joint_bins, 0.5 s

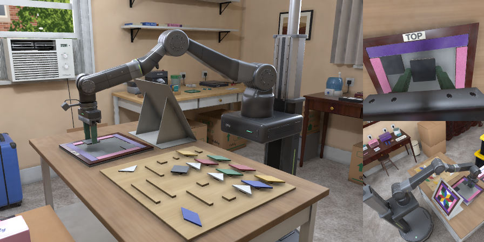R joints 16 77 29 0 74 -18, 754 -264 53, -1 1 -100, 4 -100 -1, 53. Torso joints 534. Base. Camera 1174 888 428, -59 -77 -25, -80 60 0

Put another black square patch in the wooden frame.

139 156 76 127 152 109 115 128 128 128 128
